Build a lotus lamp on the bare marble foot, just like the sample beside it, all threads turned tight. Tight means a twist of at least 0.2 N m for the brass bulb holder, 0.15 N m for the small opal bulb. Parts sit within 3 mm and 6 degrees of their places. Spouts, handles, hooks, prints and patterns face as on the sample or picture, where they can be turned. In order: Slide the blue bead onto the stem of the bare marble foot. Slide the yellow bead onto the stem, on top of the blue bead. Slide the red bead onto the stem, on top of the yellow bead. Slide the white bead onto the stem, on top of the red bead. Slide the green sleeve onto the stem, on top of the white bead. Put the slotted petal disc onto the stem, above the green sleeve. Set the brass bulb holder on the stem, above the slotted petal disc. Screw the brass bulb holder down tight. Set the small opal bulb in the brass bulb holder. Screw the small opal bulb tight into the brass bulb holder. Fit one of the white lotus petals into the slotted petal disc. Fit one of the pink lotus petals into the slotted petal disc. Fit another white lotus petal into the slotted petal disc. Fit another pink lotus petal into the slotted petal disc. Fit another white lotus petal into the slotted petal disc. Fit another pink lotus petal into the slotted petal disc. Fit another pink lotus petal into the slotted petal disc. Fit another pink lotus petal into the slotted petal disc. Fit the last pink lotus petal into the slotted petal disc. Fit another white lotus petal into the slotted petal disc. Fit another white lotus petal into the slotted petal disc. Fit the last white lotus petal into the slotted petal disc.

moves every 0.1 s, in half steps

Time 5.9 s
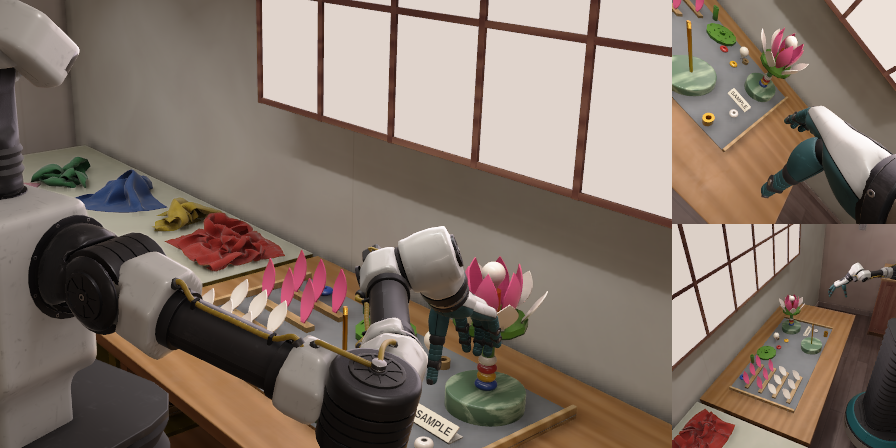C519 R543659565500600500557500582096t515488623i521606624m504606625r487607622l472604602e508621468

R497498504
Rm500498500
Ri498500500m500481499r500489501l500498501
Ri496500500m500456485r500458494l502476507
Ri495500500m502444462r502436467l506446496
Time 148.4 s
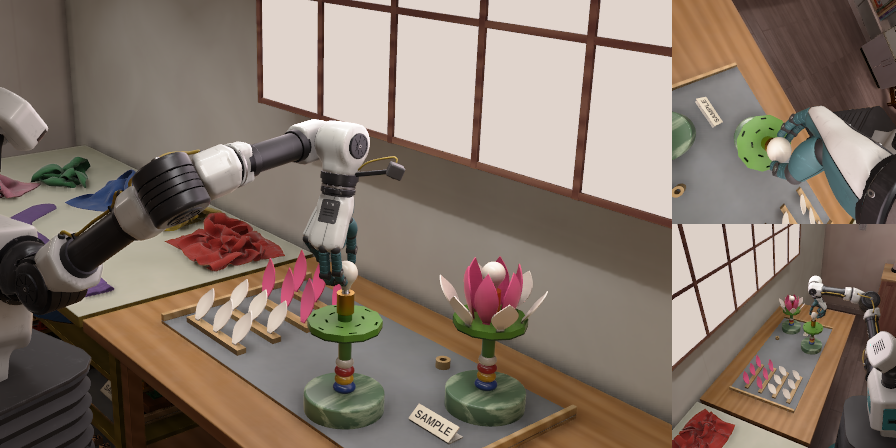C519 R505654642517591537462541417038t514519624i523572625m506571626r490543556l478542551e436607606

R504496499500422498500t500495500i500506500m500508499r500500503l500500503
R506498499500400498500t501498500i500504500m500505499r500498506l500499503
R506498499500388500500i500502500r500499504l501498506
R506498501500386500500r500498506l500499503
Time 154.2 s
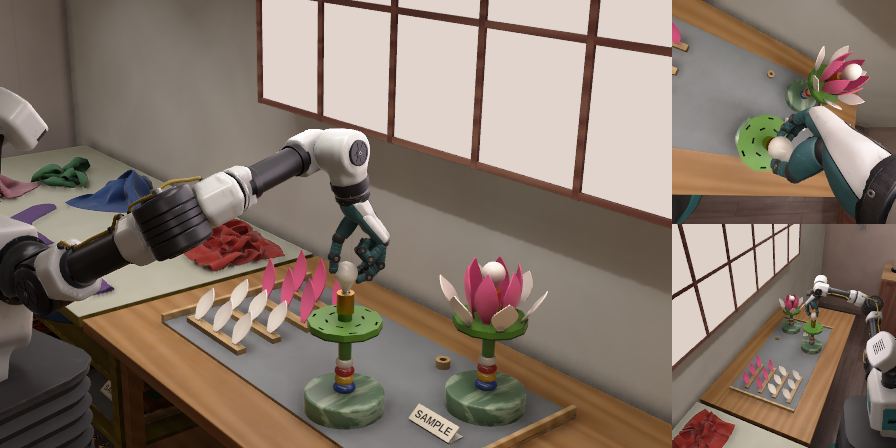C519 R506655643460591491589541522033t515523624i524570625m506571625r490542556l478542551e437617596

R495498491500616500500
R493498491500616500500
R493496493500614500500
R491496493500614502500
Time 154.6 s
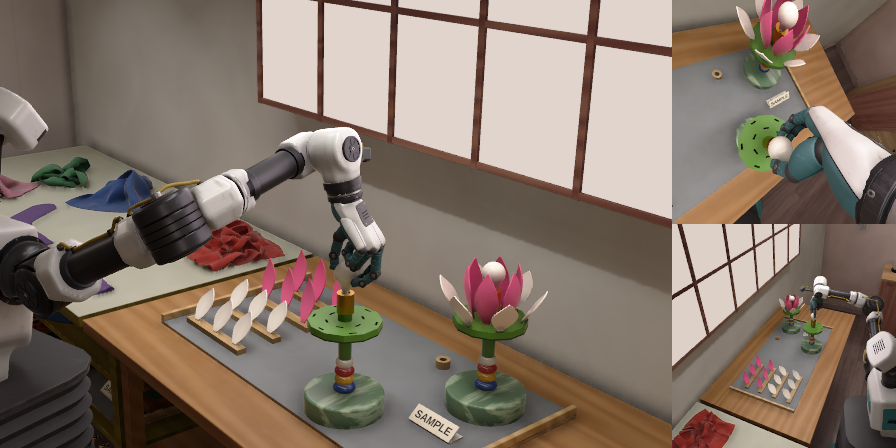C519 R506655643465591521578541453033t515523624i524570625m506571625r490542556l478542551e437617595

R489496494500614502500
R489496494500616500500
R488498496500614500500
R488496498500614500500
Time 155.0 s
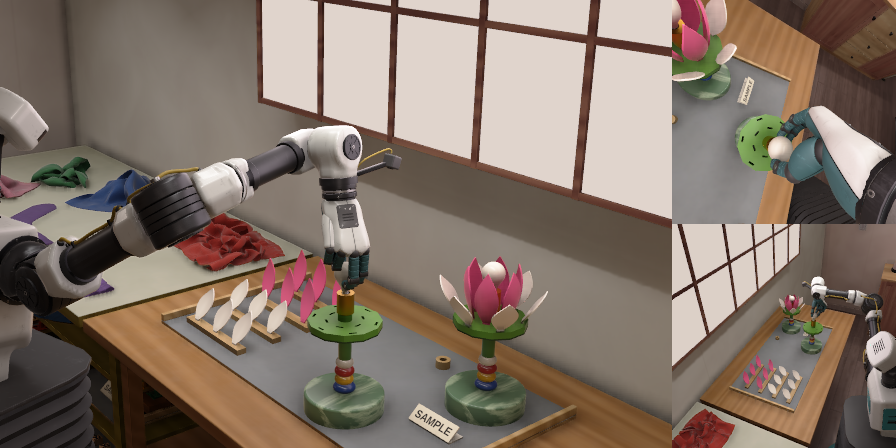C519 R505655643490591540523541412033t515523624i524570625m506571625r490542556l478542551e436612599

R488496500500614502500
R490496500500602500500
R490496500500582500500
R492496501500552500500
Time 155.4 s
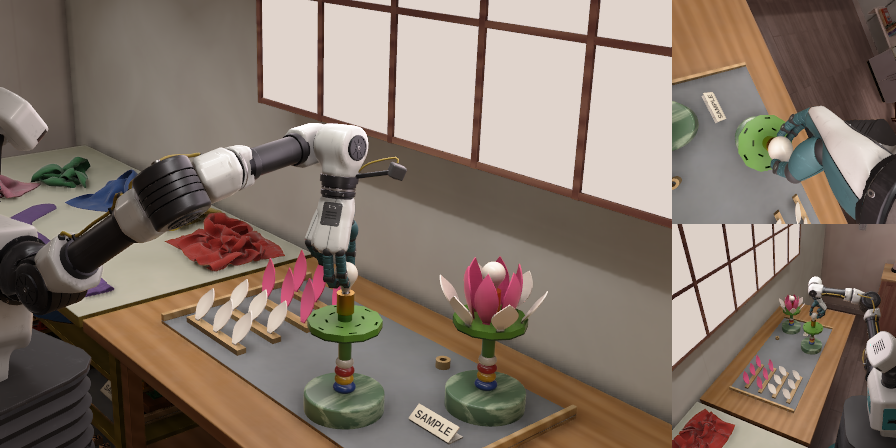C519 R505655643517591537462541417033t515523624i524570625m506571625r490542556l478542551e436608605

hold
R496496499500506500500
hold
hold
R496494499t500509498i499495499m500496499r500501500
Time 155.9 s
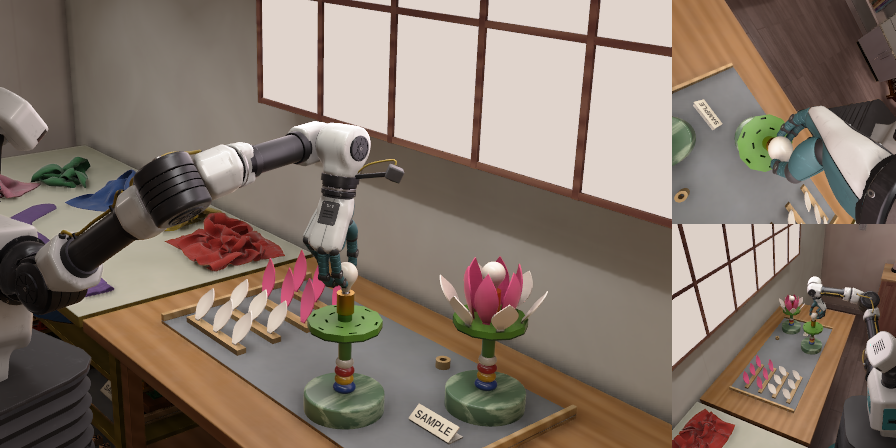C519 R505656643521592535454540421033t515523624i524570625m506571625r490542556l478542551e436607607

R496494499502496500500t500502500i500499500m500499500r500501500
R498494500502478500500t500499500i500501500m500501500r500499500
R498494500500454500500t500496500i500503500m500503500r500499500
R502494498500424500500t500495500i500505500m500505500
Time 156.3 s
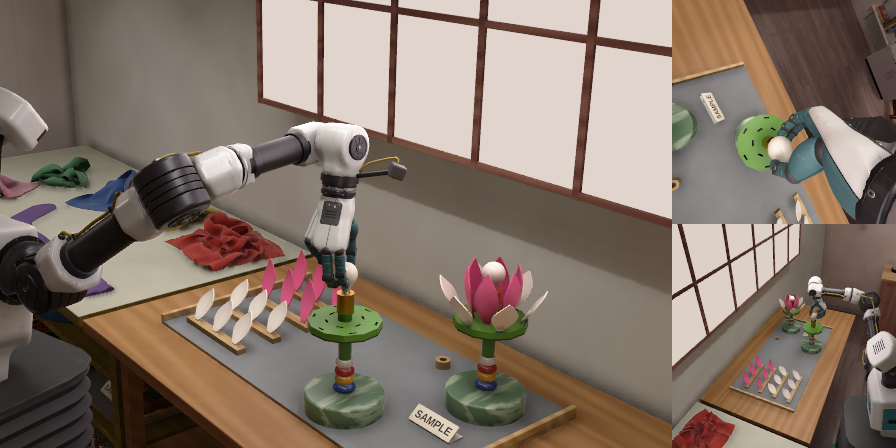C519 R505655643513591538470540414038t515520624i524573626m506573625r490542556l478542551e436608606

R504496499500402500500
R506498499500388500500t500498500
R504496501500386498500r500500503l500498504
R504496503500386498500i500501500r500499503l500499503
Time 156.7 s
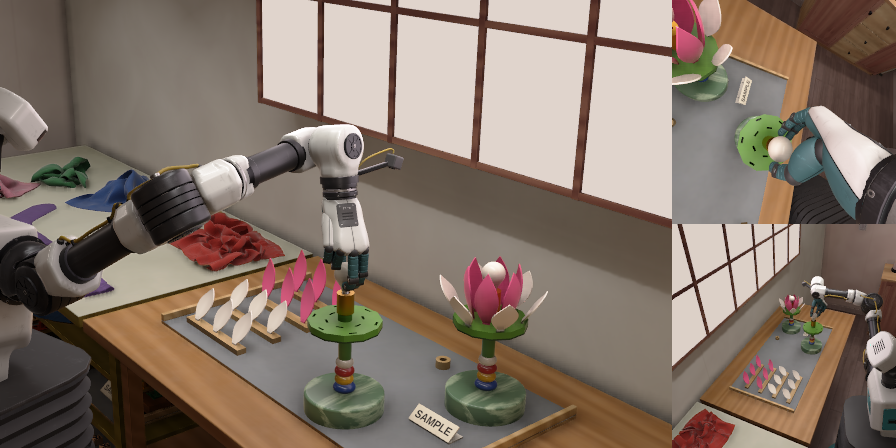C519 R505655643484591537536541416044t515518624i524576626m506576626r490542558l478541553e436612600

R501496504500384500500r500499507l501498506
R501496506500384500500
R501496506500384500500l500500503
R501496508500386498500t500499500r500500502l500500502
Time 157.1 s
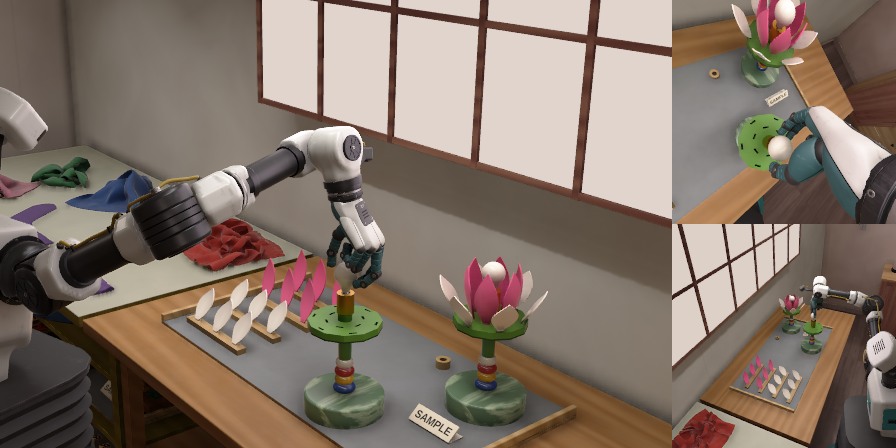C519 R505655643462591515584541466044t515517624i524577626m506576626r490541563l478540557e437616596

R499496508500386498500r500500502l500500502
R497496508500386500500
R495496507500386500500r500500502
R493496507500386500500
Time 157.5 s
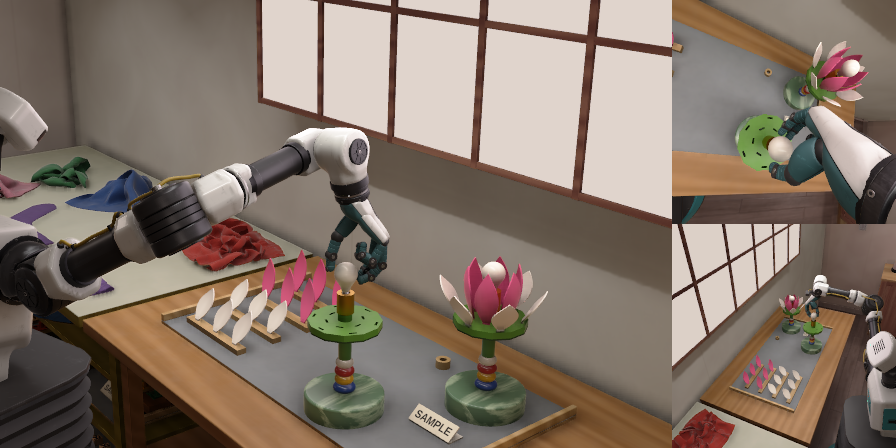C519 R505655643462591484584541534045t515517624i524577626m506576626r490541566l478539559e437616597

R491496505502384500500
R491496503502386500500
R491496503502386498500
R489496502500384498500
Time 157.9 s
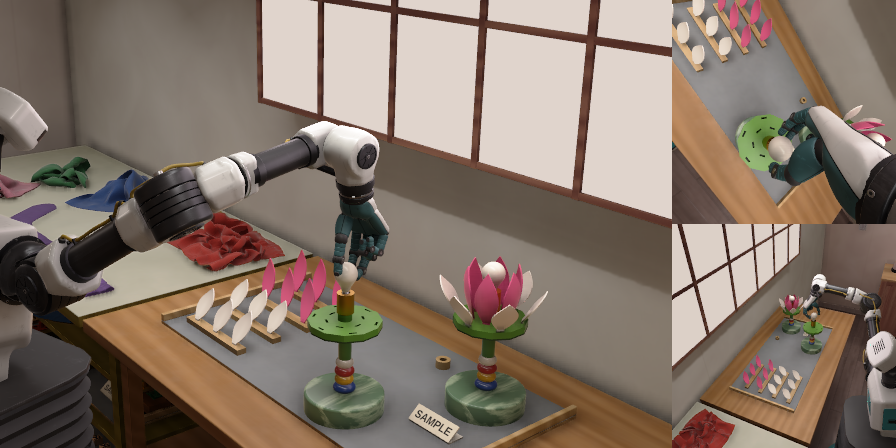C519 R505655644484591463536541584045t515517624i524577626m506576626r490541566l478539559e437612602

R488496502500386498500
R488496500500386500500
R488498498500384500500
R488496496500384500500
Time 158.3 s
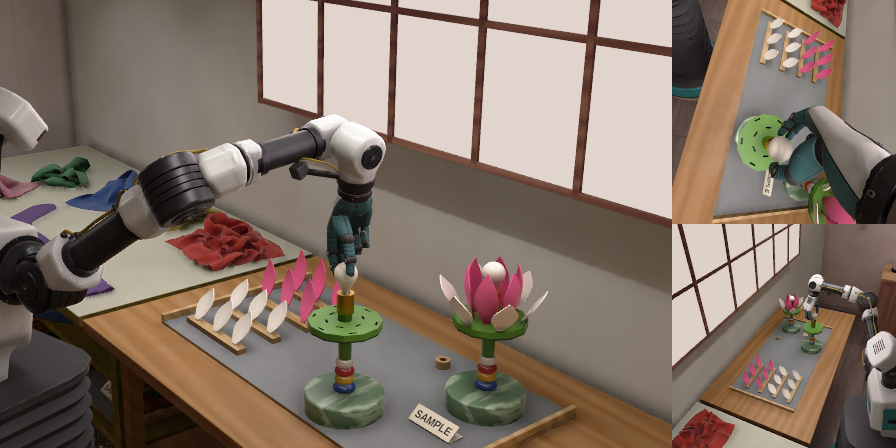C519 R505655644515591462467541585045t515517624i524577626m506576626r490541566l478539559e437608608

R491496494500384500500
R491496493500386500500
R491498493500386500500
R493498491500386500500
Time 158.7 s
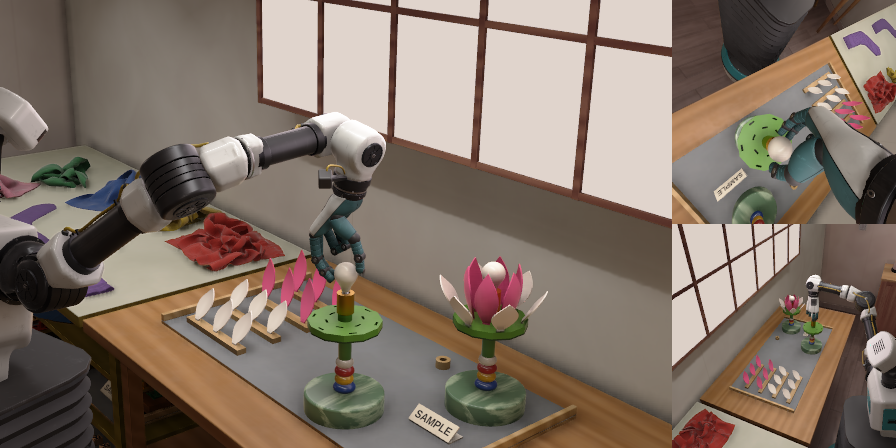C519 R505655643537591483417541538045t515517624i524577626m506576626r490541566l478539559e437606612

R495496491500384500500
R497496491500384500500
R497496493500388500500
R497498493500408502500
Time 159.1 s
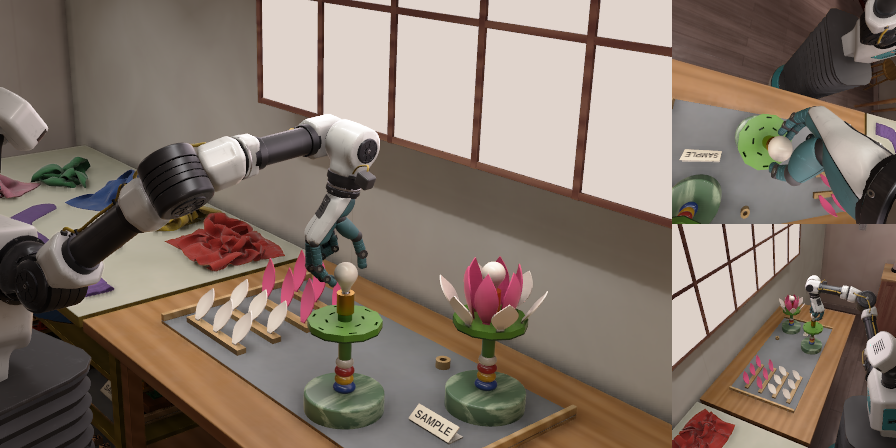C519 R505655643539591513414541471045t515517624i524577626m506576626r490541566l478539559e437605612

R497498495500430500500
R498496498500460500500
hold
hold
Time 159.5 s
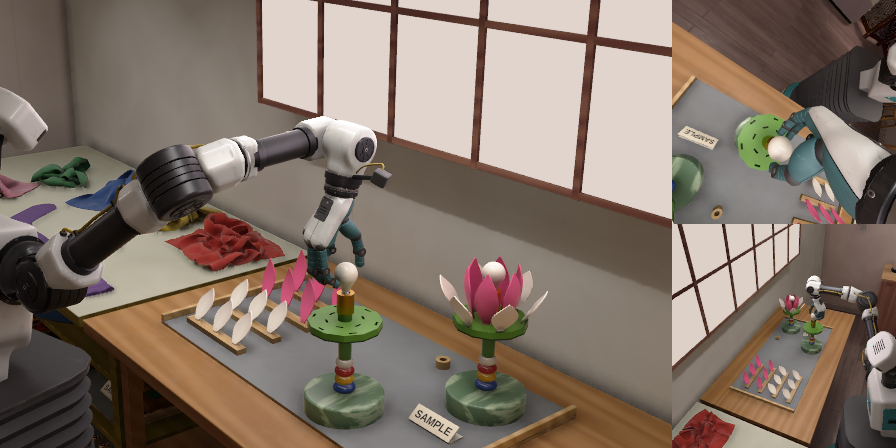C519 R505655643534591522423541450045t515517624i524577626m506576626r490541566l478539559e436606610

R496496499
hold
Rt500505500i500494500m500495500
hold
R496498499500512500500i500494500m500495500
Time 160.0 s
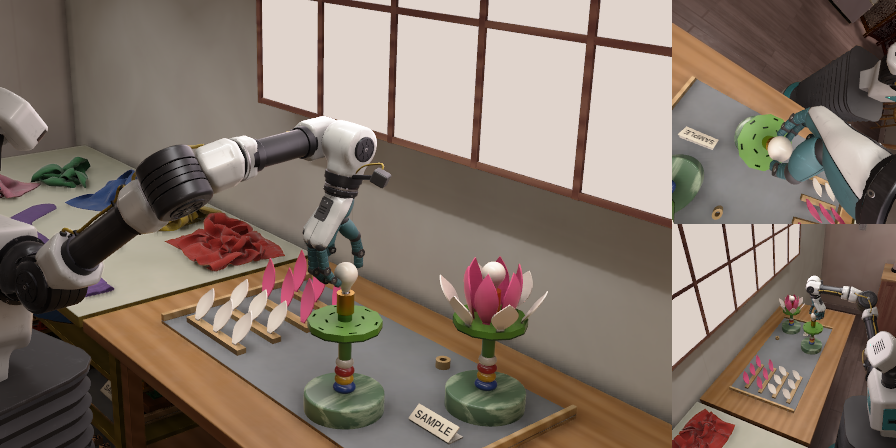C519 R505655643534591522423541451037t515520624i524572626m506573626r490541566l478539559e436606610

R496500501500532500500t500504500m500494500
R495500503500562500500i500499499m500499499
R495500507500588500500t500501500i500497499m500499499
R497498508500606500500t501505499i499495499m500497499r500500499l500500499
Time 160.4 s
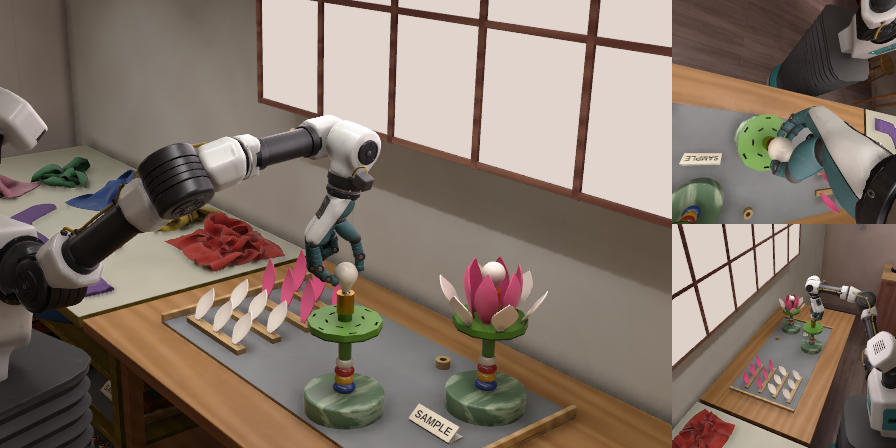C519 R505656643540591505409541490035t515521624i524571625m506572625r490541566l478539559e437605612

R497498508500614500500t501510498i499493499m500494498r500500497l501500497
R499498508500616500500
R501498506500614500500t501508499i499494499m500495499r500500497
R501498506500614498500t501507499i499495499m500496499r500500497l500500498
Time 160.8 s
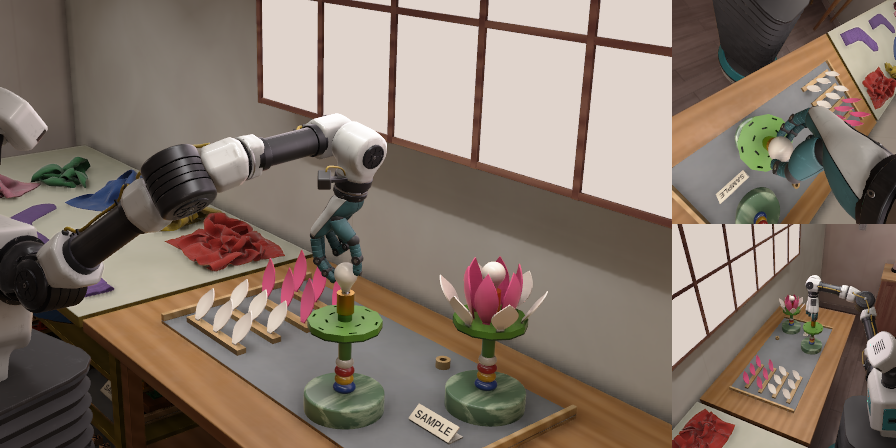C519 R505656643532591475428541556033t515522624i524570625m506571625r491540563l479539556e438606613

R503496505500614498500t501508499l500500498
R504498503500616500500t501509498i499494499m500495499r499500497l500500498
R504498501500614500500r499500497l500501498
R504498501500614500500t501510498m500494499l500501498
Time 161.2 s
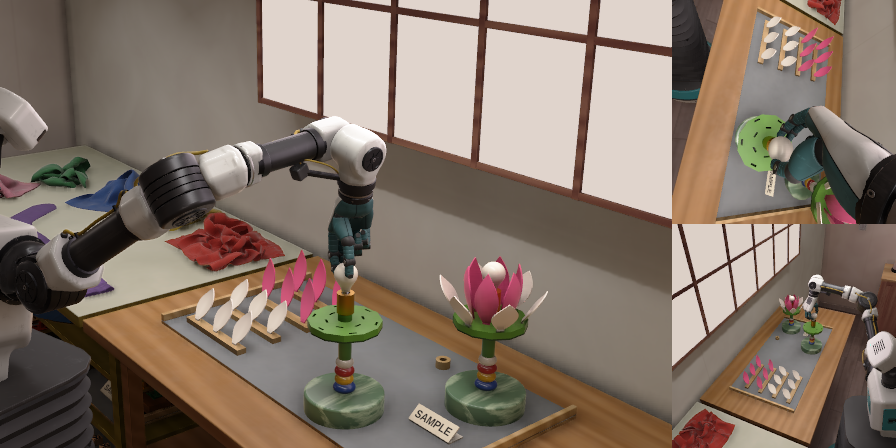C519 R505656644505591459487541590033t515522624i524570625m506571625r490540559l479540554e438608608

R504496499500616498500t501511498i499493499r500501497l500501498
R505496497500616498500l500501498
R503498494500616500500
R503498494500616500500
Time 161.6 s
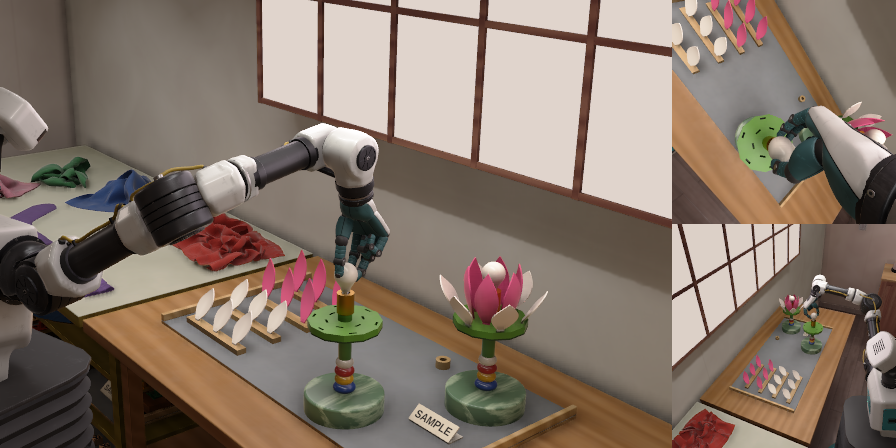C519 R505656644475591468555541573033t515523624i524570626m507571625r490541557l478541552e437613600

R501498494498614500500m499494498r500501499
R499498492498614500500
R497498491500614500500
R497496491500616500500
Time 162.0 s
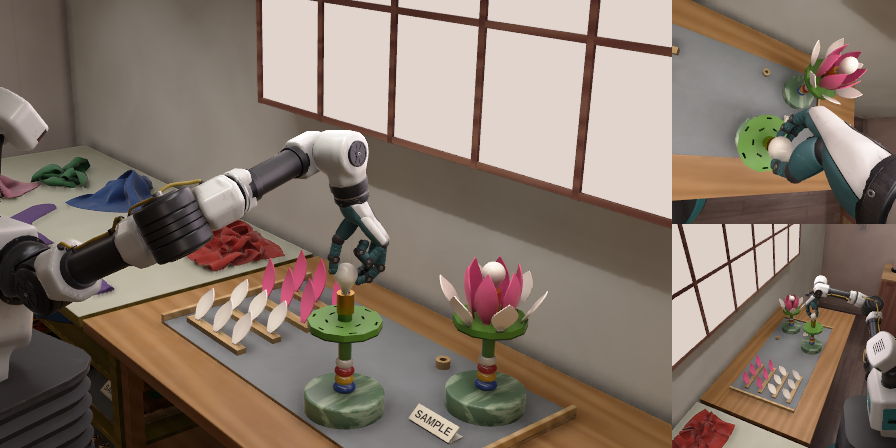C519 R506656643460591494590540515033t515523624i524570626m506570625r490542556l478541551e438618595

R495498491500616500500
R493498491500616502500
R491498491500614502500
R491496493498614502500
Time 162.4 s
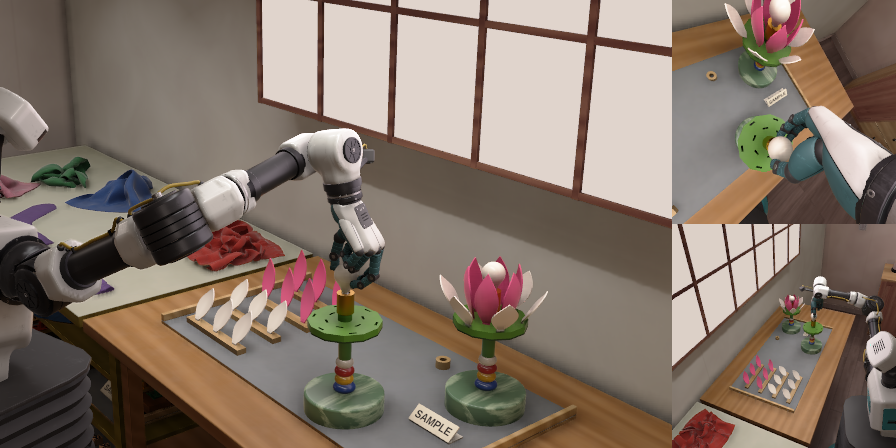C519 R506656643467591524575541447033t515523624i524570626m506570625r490542556l478541551e438618595

R489496494498616500500
R488498496500616500500
R488498496500616500500t501507499i499495499m500497499r500501499
R488496498500614500500t501508499m500496499
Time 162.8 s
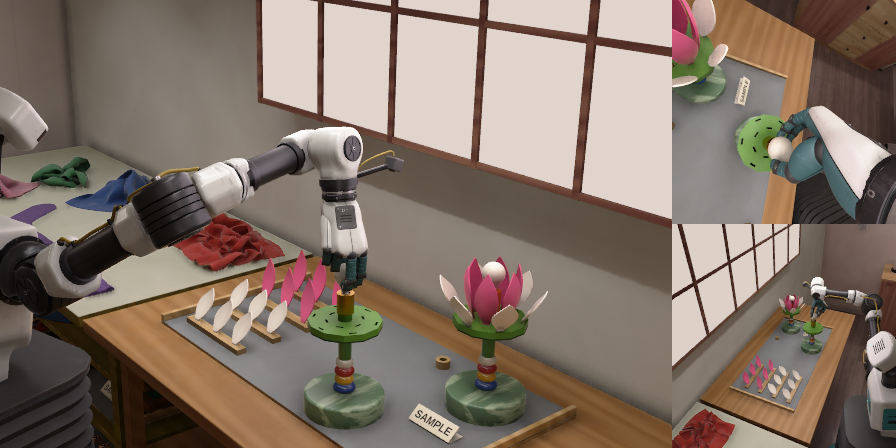C519 R505656642493591540516541410033t515522624i524570626m506570625r490542556l478541551e437613599

R488498500500616500500t500507499m500497499
R488498502500602500500
R489496502500584500500
R494496501500554500500
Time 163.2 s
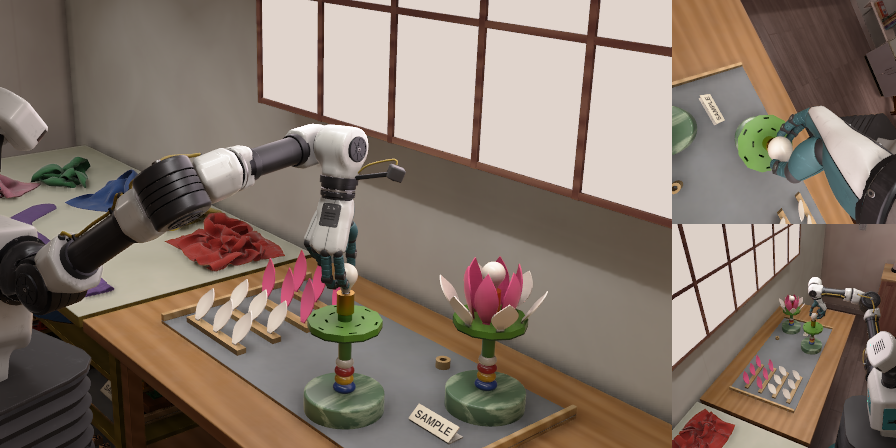C519 R505656643519592536459540418033t515522624i524570626m506570625r490543556l478541551e436608605

R496496501502526500500t500509498m500496499
Rt501508498
hold
R496498499500500500500t501509498i499494499m500495499
Rt501511498
Ri499493499
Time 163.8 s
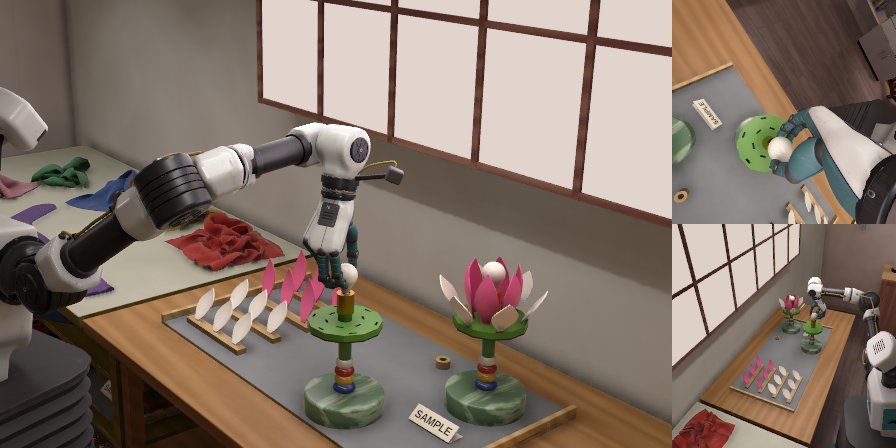C519 R505656643521591535453540421033t515522624i524570626m506570625r490543556l478541551e436608606

Rt500509499i499495499m500496499
R496494499t500503500i500498500m500499500
R496494501500496500500t500499500i500501500m500501500
R498494500500478500500t500497500i500504500m500503500
R500494500500454500500t500495500i500505500m500505500
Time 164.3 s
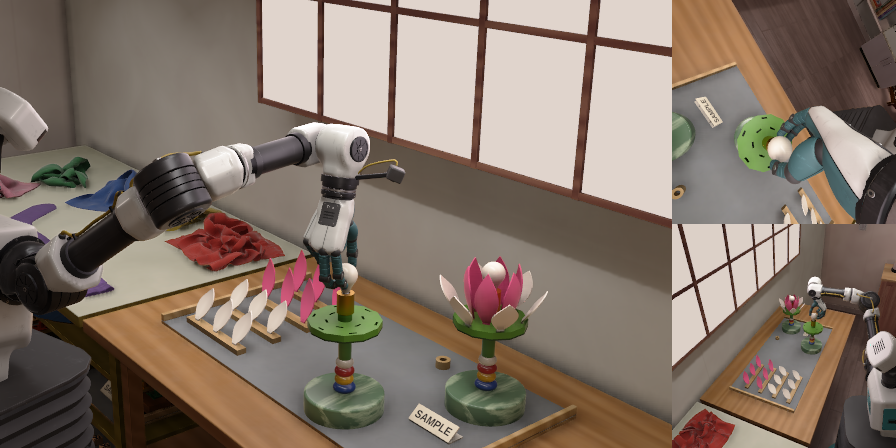C519 R505656643517592536461540417037t515520624i524573626m506572626r490543556l478541551e436607606

R502494498502424498500
R504496499502402498500t500498500
R505498497500388500500i500502500m500502500r500500503l500499502
R504498501498384500500r500499504l501498505
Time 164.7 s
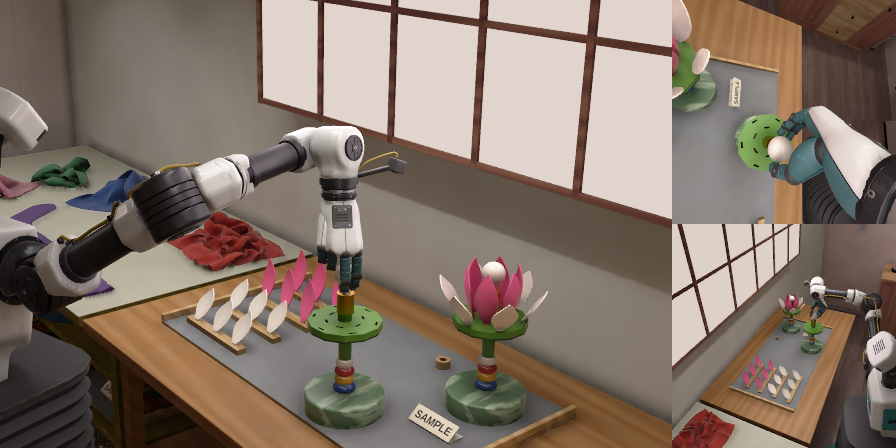C519 R505656642491591540519541411044t515517624i524576626m506576626r490543557l478541552e436611601

R503496505500384500500r500498507l500499504
R503494505500384498500r500499504
R501496504500386498500r499501504l500500502
R501496506500384498500r500500502
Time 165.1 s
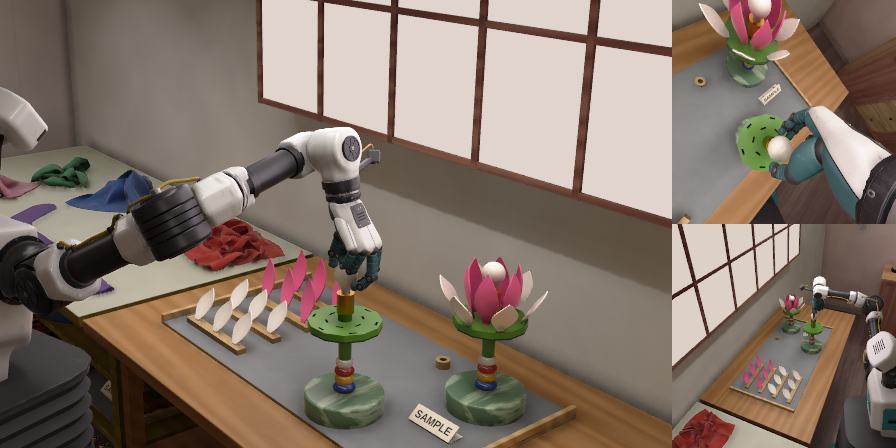C519 R505656643466591522577541450045t515517624i524577626m506577626r490542563l478540556e437617596

R499496508500386500500r500500502
R499496508500384500500l500500502
R497496508500384500500r500500502
R495496507500384498500r500499501
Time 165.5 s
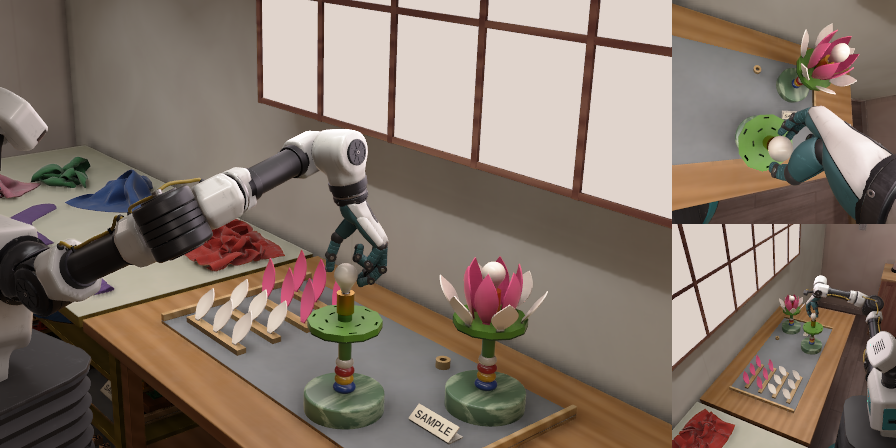C519 R505656643460591491589541519045t515517624i524577626m506577626r490541565l478540558e437617596

R493496507500386498500r500499501l501500501
R493496505500386500500r500499501
R491496505500386500500
R489496504502386500500l500499501
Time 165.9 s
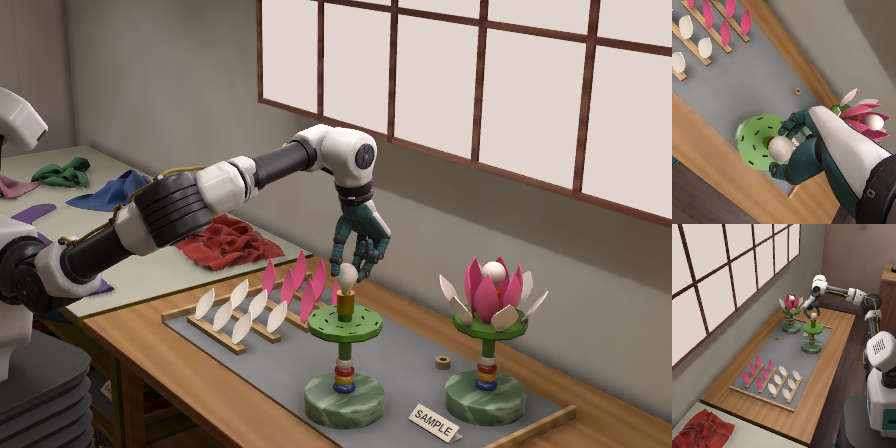C519 R505656644477591466551541575045t515517624i524577626m506577626r490540566l479540559e437613600

R489496502502384498500
R490496498500384498500
R488496498500384500500
R488496498500384500500
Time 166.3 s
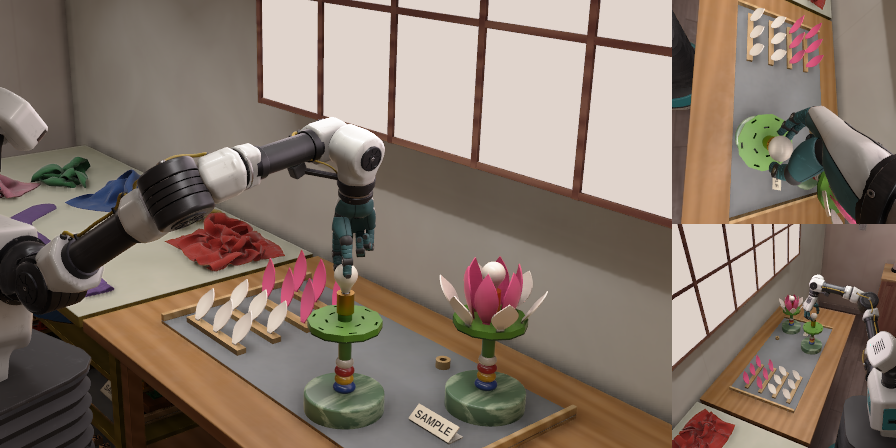C519 R505656643507591460483541590045t515517624i524577626m506577626r490540566l478539560e437609606

R488496496500384500500
R489498494500386500500
R491498493500386500500
R493498493500386500500
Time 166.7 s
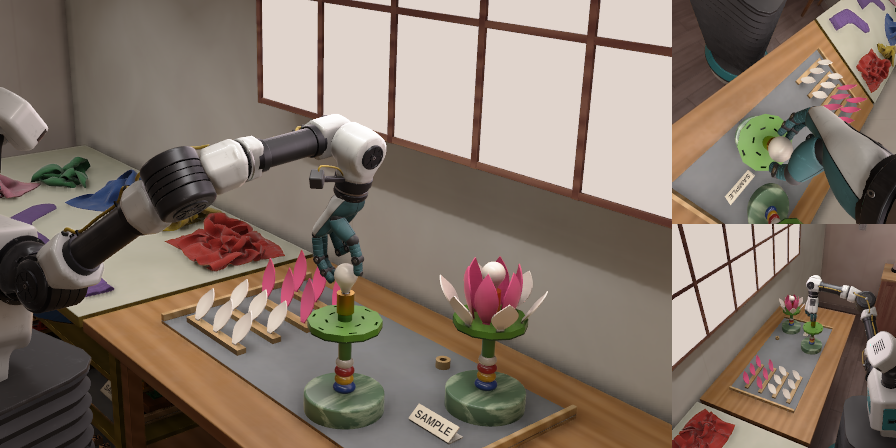C519 R505656643534591477425541552045t515517624i524577626m506577626r490540566l478539560e438606611

R493496493500384500500
R493496493500388500500
R495496493500406500500
R497496493500430502500
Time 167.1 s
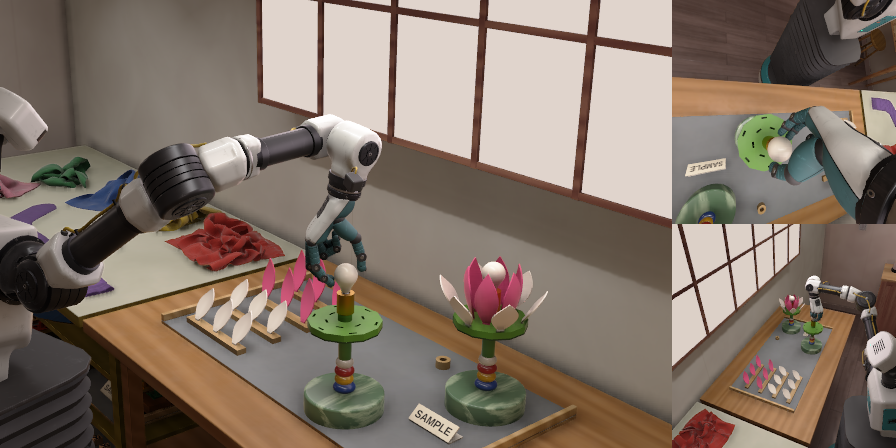C519 R504656643541591503409541493045t515517624i524577626m506577626r490540566l478539560e437605612

R499496496500460502500
hold
hold
hold
R494498499t500505500i500493499m500494499
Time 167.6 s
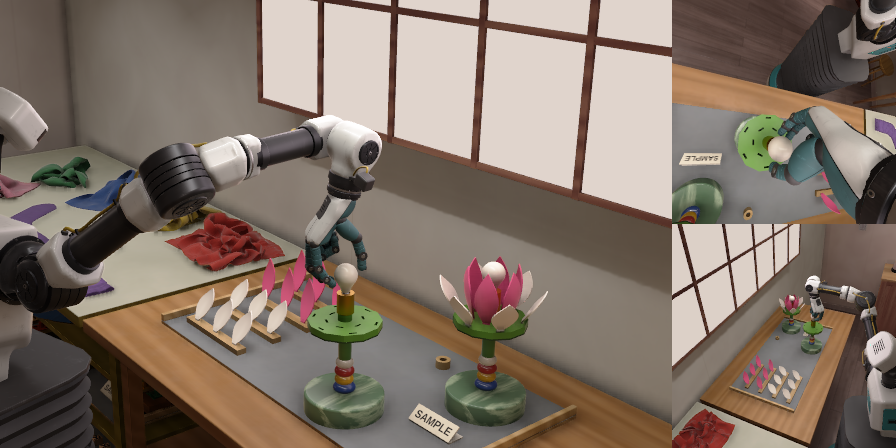C519 R505656643539592508410540482044t515517624i524577626m506577626r490540566l478539560e437605612

R494498501500504498500
R496500501500522498500i500493500
R497500504500546498500t500504500i500498500m500496500
R497500506500578500500t500499500i499501500m500496500
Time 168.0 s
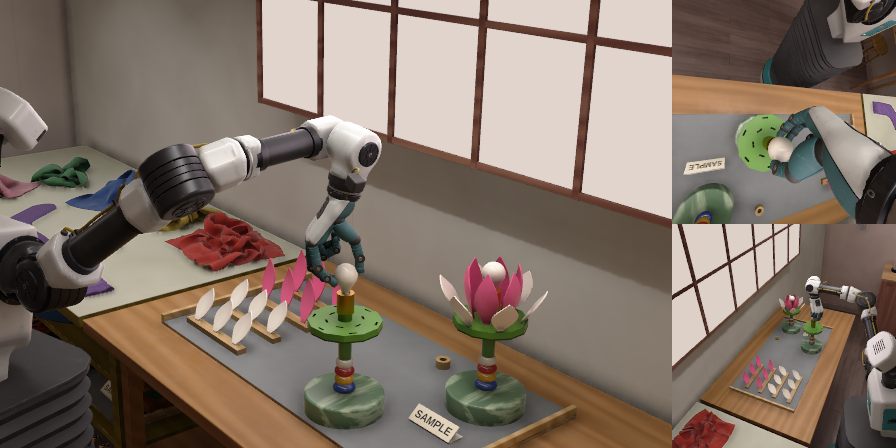C519 R504656643541591500409541500035t515521624i524571626m506571625r490540566l478539560e437606612

R499498508500602500500t501504499i499497499m500499500
R501498508500610500500t501515497i499491498m500495498r500500497l501501498
R501498506500606500500t502520495i499489498m500493497
R500496502500588500500r500500497l501501497
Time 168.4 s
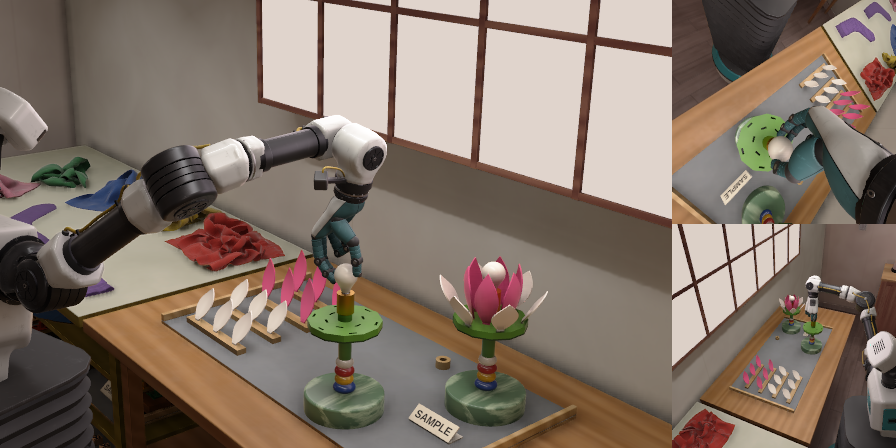C519 R505656644530591473431541560032t515523624i524570625m506570625r490540564l479540558e438606612

R500496502500568498500i498490498m500492498r500500497l501500497
R498498502500550498500r500500497
R498498502500542498500i499489498r500500497l500500498
R498498500500538500500r500500497l500500498
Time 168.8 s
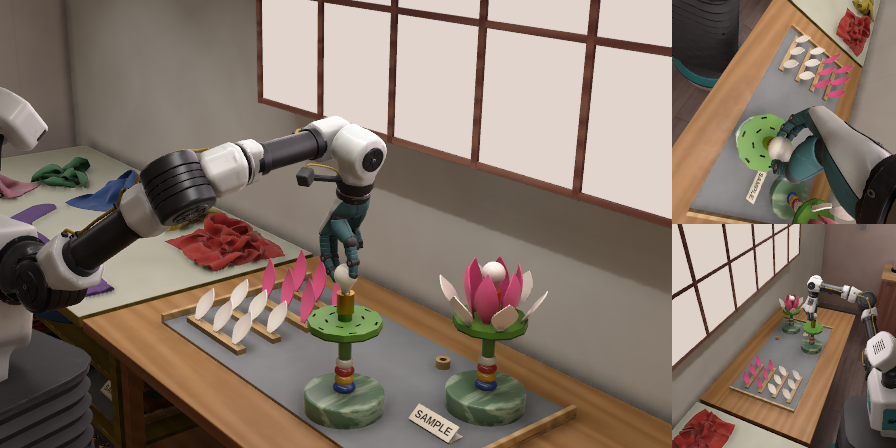C519 R505656644520591464456541580032t514523624i524569625m506570625r490540561l479540555e438607610

R498500500500538500500t503520495m499491497l500500498
R498500500500538500500t504523494i498488497m499490497r500501497l500501498
R498500500500538500500t504525492i498487496m499489496l500501498
R500502500500538500500t505527492m500489496l500501498
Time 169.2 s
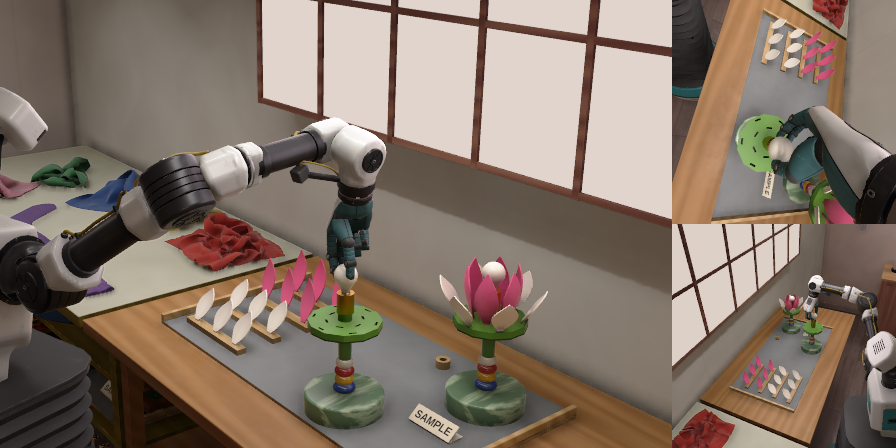C519 R505656644510591460477541588031t514523624i524569625m506569624r490541558l479541553e438608608

R500502500500538500500i498487496r499501499
R498502500500538498500l500501499
R498502498500538498500
R498502498500538500500r500501499l500501499
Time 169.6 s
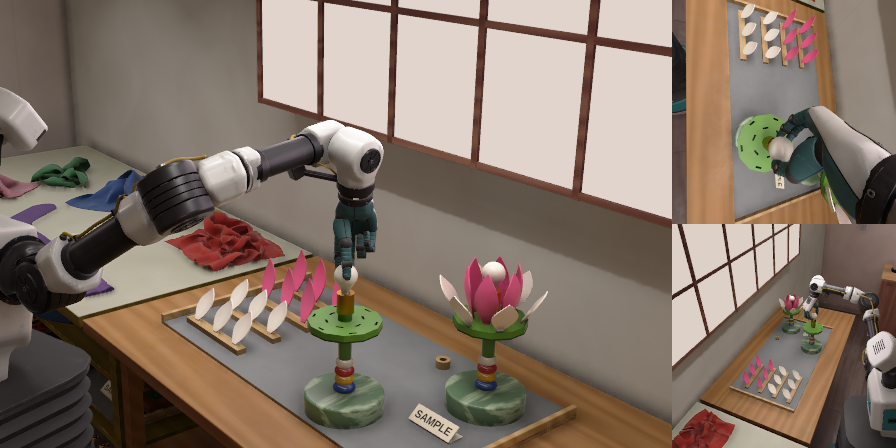C519 R505657644500591459501541591031t514523624i524569625m506569624r490541557l478542551e438610605

R500502498500538500500
R498502498500538500500
R498502498500536500500
R498502498500536500500
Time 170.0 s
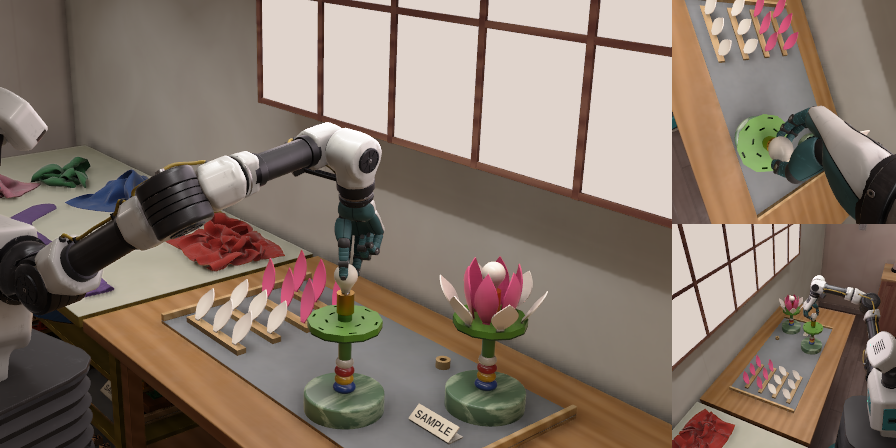C519 R505657644489591461524541588031t514523624i524569625m506569624r490542556l478542551e438611603

R498502498500538500500
R498502498500538500500
R498502498500538500500
R498502498500538500500t507527492r500501500
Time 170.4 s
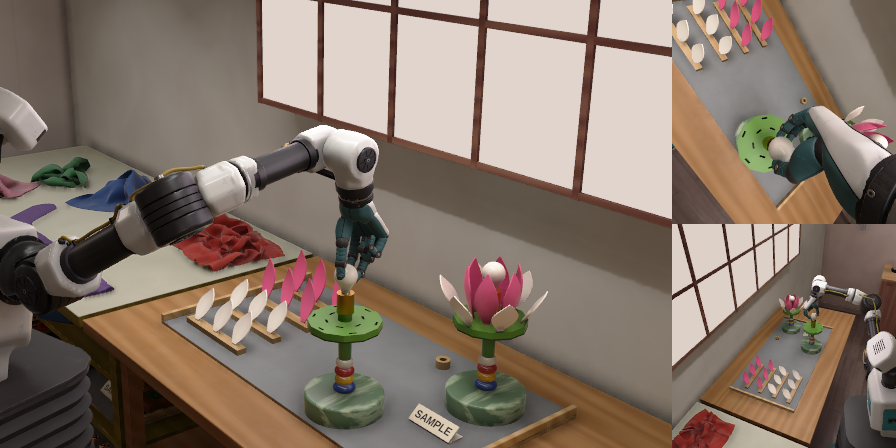C519 R505657644479591465546541579031t513523624i524568625m506569624r490542556l478542551e438613601

R498502498500538500500
R498502498500538500500
R498502498498536500500
R498502498498528500500
